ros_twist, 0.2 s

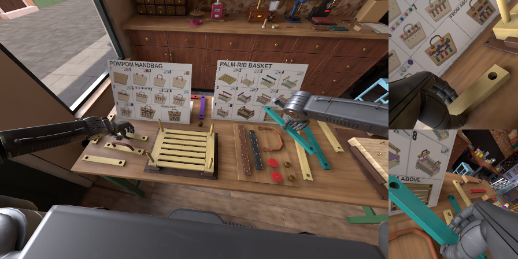R 530 -376 106, 0 -1 -100, 50 -87 1, 22, tips 13 21 104, 18 55 106, 3 56 105, -11 55 102, -23 52 91. L 470 377 13, 0 0 -100, -99 13 0, 22, tips 12 -21 105, 18 -55 106, 4 -56 105, -10 -56 103, -24 -52 92. Base. Camera 127 8 568, 59 6 -80, 10 -99 0

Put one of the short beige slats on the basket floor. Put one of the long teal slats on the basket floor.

right_twist: {linear: {x: 0.030, y: 0.279, z: 0.056}, angular: {x: 0.02, y: -0.01, z: 0.71}}
right_gripper: {position: 0.007}
right_thumb: {thumb_x: 0.000, thumb_y: 0.000, thumb_z: 0.000}
right_index: {index_x: 0.000, index_y: 0.000, index_z: 0.000}
right_middle: {middle_x: 0.000, middle_y: 0.000, middle_z: 0.000}
right_ring: {ring_x: 0.000, ring_y: 0.000, ring_z: 0.000}
right_little: {little_x: 0.000, little_y: 0.000, little_z: 0.000}
left_twist: {linear: {x: 0.000, y: 0.002, z: -0.001}, angular: {x: 0.00, y: 0.00, z: 0.00}}
left_gripper: {position: 0.007}
left_thumb: {thumb_x: 0.000, thumb_y: 0.000, thumb_z: 0.000}
left_index: {index_x: 0.000, index_y: 0.000, index_z: 0.000}
left_middle: {middle_x: 0.000, middle_y: 0.000, middle_z: 0.000}
left_ring: {ring_x: 0.000, ring_y: 0.000, ring_z: 0.000}
left_little: {little_x: 0.000, little_y: 0.000, little_z: 0.000}
cmd_vel: {linear: {x: 0.000, y: 0.000}, angular: {z: 0.00}}
